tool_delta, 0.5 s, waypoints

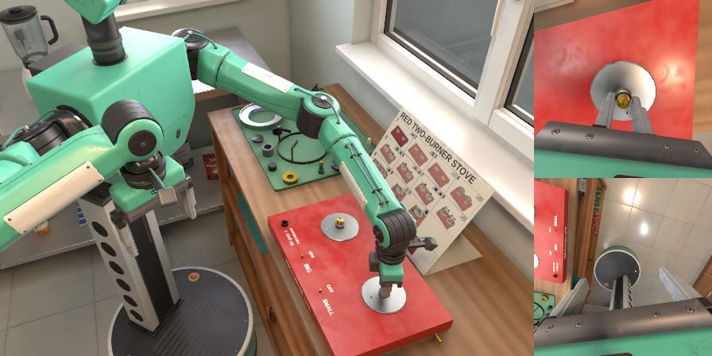R -215 573 548, 0 100 1, -73 0 -69, 110. L 235 954 688, 1 100 0, -6 0 -100, 25. Base. Camera 1055, -4 65 76, 100 6 0

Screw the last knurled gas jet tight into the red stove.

R500500500500500500500 L500499500500500381500 B500500500
